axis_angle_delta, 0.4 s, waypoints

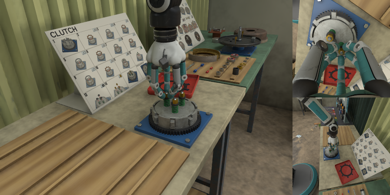R 595 -21 102, 0 0 -100, 85 -52 0, 22, tips 0 -19 147, 18 -6 147, 11 16 147, -11 15 146, -18 -6 147. Camera 331 532 398, 46 -76 -45, -87 -49 -6

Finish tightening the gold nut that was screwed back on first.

position: 0.0 0.1 -0.3; rotation: -0.11 -0.03 -0.99 0.6; gripper: 2.1; thumb: 0.0 0.2 0.0; index: -0.2 0.1 0.0; middle: -0.1 -0.1 0.0; ring: 0.0 0.0 0.0; little: 0.0 0.0 0.0
